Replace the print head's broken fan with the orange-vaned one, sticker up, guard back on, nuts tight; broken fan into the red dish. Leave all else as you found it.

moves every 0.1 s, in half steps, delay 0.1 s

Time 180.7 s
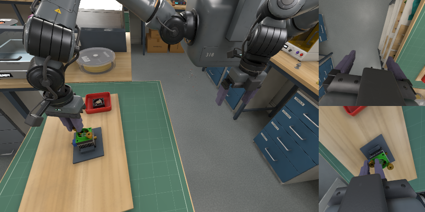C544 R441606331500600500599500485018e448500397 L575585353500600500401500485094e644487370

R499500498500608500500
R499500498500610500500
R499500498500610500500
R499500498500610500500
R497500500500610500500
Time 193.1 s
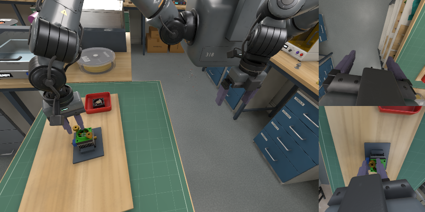C544 R441606330500600500580500560027e458489391 L575585353500600500401500485094e644487370

R500500500500436500500
R500500500500478500500
hold
hold
R500500500500502500473
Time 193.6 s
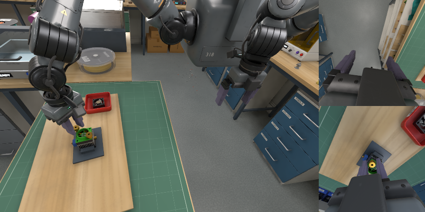C544 R441606330500600500541500591027e458489390 L575585353500600500401500485094e644487370

hold
hold
hold
hold
hold
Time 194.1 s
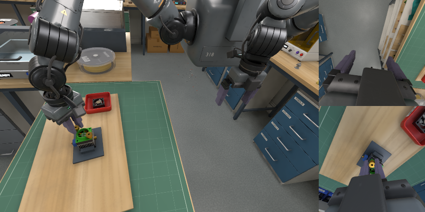C544 R441606331500600500542500591019e458489390 L575585353500600500401500485094e644487370

R500500500500506500500
R500500500500546500500
R500500500500588500500
R500500500500606500500
R500500500500608500500
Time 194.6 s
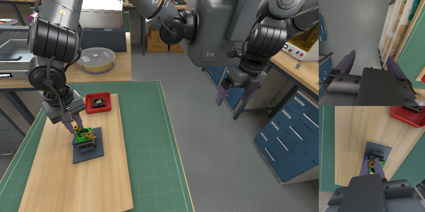C544 R441606331500600500577500563019e455491392 L575585353500600500401500485094e644487370

R499500498499608498500
R499500498499610498500
R499500498500610500500
R499500498500608500500
R499500498500610500500
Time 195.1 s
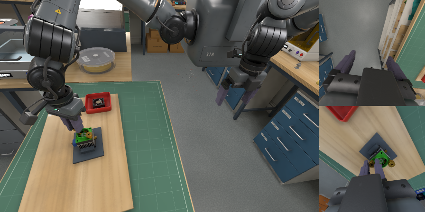C544 R441606331500600500594500465019e448499396 L575585353500600500401500485094e644487370

R499500498500610500500
R499500498500608500500
R499500498500608500500
R499500498500610500500
R497500500498610501500e488524507
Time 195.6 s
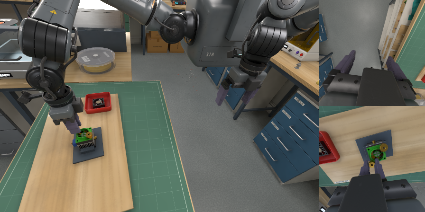C544 R441606330500600500517500402019e443508399 L575585353500600500401500485094e644487370

R497500500498610501500
R497500500500610500500e498504501
R500500500500610500500
R498500501500610500500e500498500
R498500501500608500500e503494500
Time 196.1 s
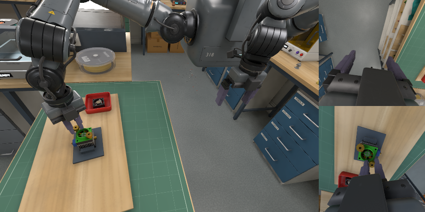C544 R441606330500600500423500436019e440512400 L575585353500600500401500485094e644487370

R498500501500608500500e503494500
R498500501500610500500e502498499
R498500501500610500500e498502501
R500500500500608500500e500498500
R500500500500602500500
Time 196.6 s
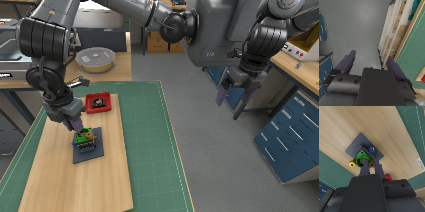C544 R441606330500600500406500534019e441512400 L575585353500600500401500485094e644487370

R500500500500564500500
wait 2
R500500500500500500500
hold
R500500500500500500510
R500500500500500500508
hold
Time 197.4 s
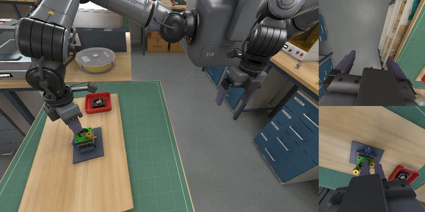C544 R441606330500600500426500567019e440513400 L575585353500600500401500485094e644487370

hold
hold
hold
R500500500500492500500
R500500500500456500500
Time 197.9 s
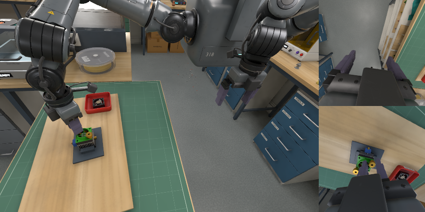C544 R441606330500600500425500566027e440513400 L575585353500600500401500485094e644487370

R500500500500416500500e512474495
R500500500500398500500
R500498500500394500500
R500498500500394500500
R500500500500396500500e519468492
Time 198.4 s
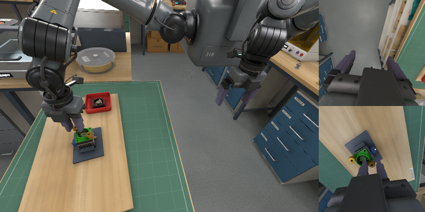C544 R441606330500600500401500489027e443507399 L575585353500600500401500485094e644487370

R500500500500396500500
R500500500500394500500
R500500500500394500500
R500500500500394500500e523470487
R500500500500396500500
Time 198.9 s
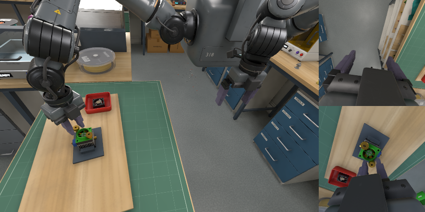C544 R441606330500600500456500410027e448500397 L575585353500600500401500485094e644487370

R500500500500396500500
R500500500500396500500
R500498500500396500500e527472483
R500500500500394500500
R500500500500394500500
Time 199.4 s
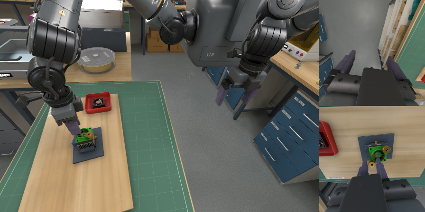C544 R441606330500600500552500415027e455492392 L575585353500600500401500485094e644487370

R500500500500396500500e510490497
R500500500500396500500e495504507
R500500500499394498500e497502505
R500498500500394500500e500498500
R500500500500394500500e498500501
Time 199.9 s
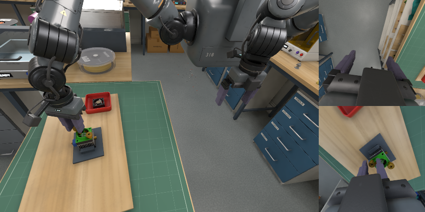C544 R441606331500600500600500498027e457490391 L575585353500600500401500485094e644487370

R500500500500394500500e502498499
R498500501500396500500e500500500
R500500500500404500500
R502500499500440500500
R500500500500478500500
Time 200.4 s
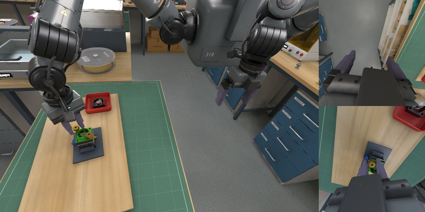C544 R440606331500600500561500580027e458489390 L575585353500600500401500485094e644487370

hold
hold
R500500500500502500473
hold
hold
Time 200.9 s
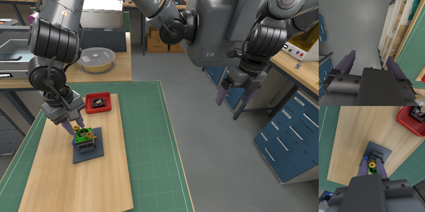C544 R441606331500600500557500582027e459488390 L575585353500600500401500485094e644487370

hold
hold
hold
R500500500500508500500
R500500500500544500500
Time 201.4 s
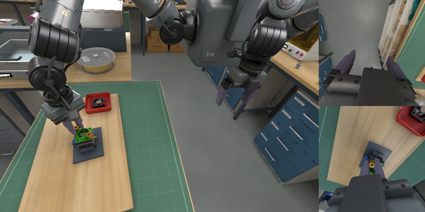C544 R441606331500600500558500581019e459488390 L575585353500600500401500485094e644487370

R500500500500584500500
R500500500500602500500
R499500498500604500500
R499500498500606500500
R499500498500606500500
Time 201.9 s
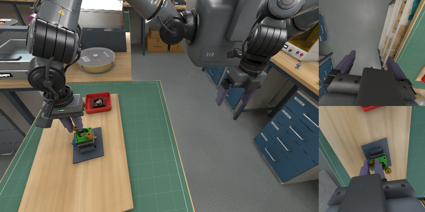C544 R441606331500600500599500513018e453493393 L575585353500600500401500485094e644487370

R499500498500606500500
R499500498498606501500
R499500498498604501500
R499500498500604500500
R499500498500606500500
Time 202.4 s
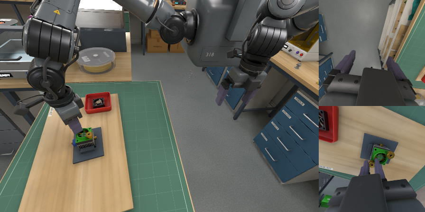C544 R441606331500600500563500423018e446502397 L575585353500600500401500485094e644487370

R499500498498606501500
R499500498498604501500
R497500500500604500500
R497500500500606500500
R498500501500606500500e492516506
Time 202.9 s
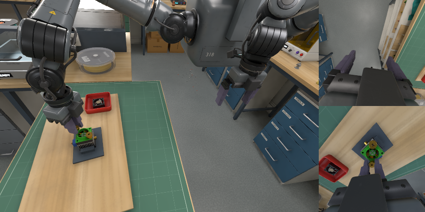C544 R441606330500600500469500405018e442510400 L575585353500600500401500485094e644487370

R498500501500606500500e501498502
R498500501500606500500
R498500501500604500500e501496502
R500500500500606500500
R498500501500606500500e502496499
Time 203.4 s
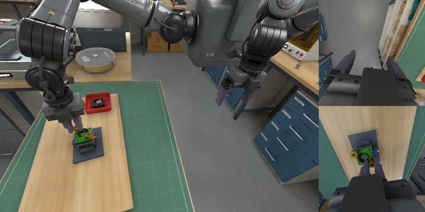C544 R441606330500600500403500476018e441512400 L575585353500600500401500485094e644487370

R498500501500606500500e503492500
R498500501500606500500
R500500500500598500500e496510501
R500500500500562500500
hold
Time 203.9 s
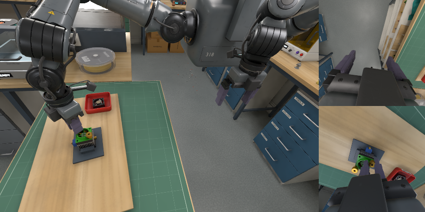C544 R441606330500600500423500563019e440513401 L575585353500600500401500485094e644487370

R500500500500506500500
hold
hold
R500500500500500500531
hold
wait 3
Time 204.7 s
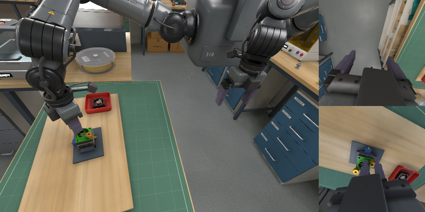C544 R441606330500600500426500567019e440513401 L575585353500600500401500485094e644487370

hold
hold
hold
R500496500
R500484500
